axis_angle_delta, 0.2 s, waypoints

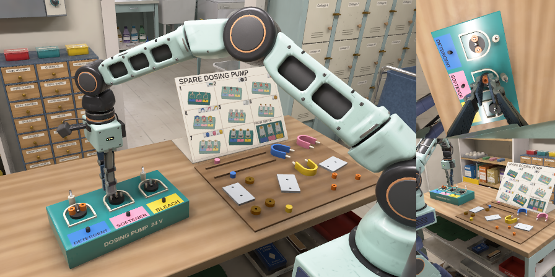R 538 385 118, 0 0 -100, 99 13 0, 14. Base. Camera -208 512 635, 78 -43 -46, -47 -88 3

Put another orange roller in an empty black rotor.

position: 0.1 -0.3 -0.7; gripper: 0.0
base: 0.0 0.0 0.0
